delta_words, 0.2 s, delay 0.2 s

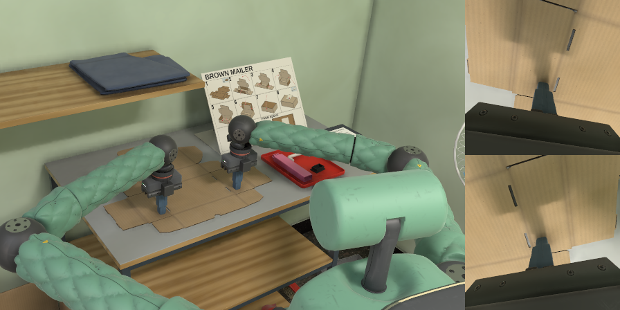R 62 957 1539, -3 100 3, 83 0 56, 0. L -166 957 1381, -2 100 4, 82 0 57, 0. Base. Camera 972, 2 48 88, 100 -5 0

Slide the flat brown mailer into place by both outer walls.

R right 1 down 5 near 5 cw 1 L down 4 near 3 cw 1 B500500500
